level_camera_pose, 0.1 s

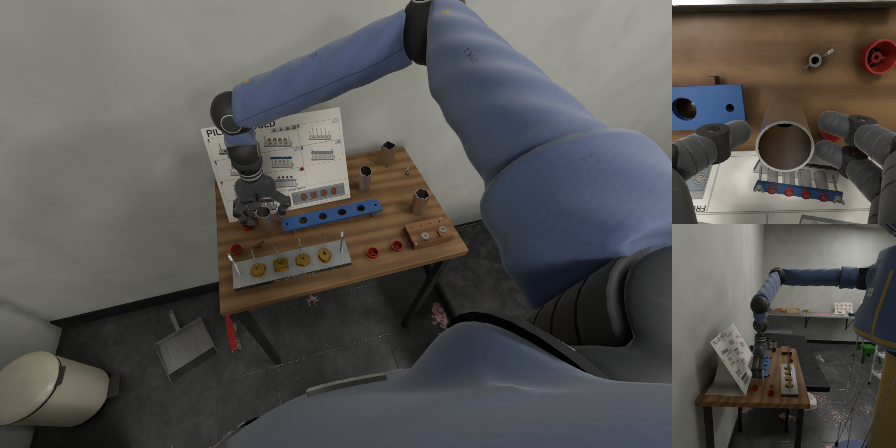R -223 725 561, 0 100 1, -99 0 -17, 62, tips 0 -43 169, 15 41 171, -15 42 171. Head -22 53. Camera 787, 0 81 59, 100 0 0
R444681390500600501401500483062t500500500i500500500m500500500 E500500

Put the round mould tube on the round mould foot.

R444681390500600501401500483057t500503496i500495492m500495492
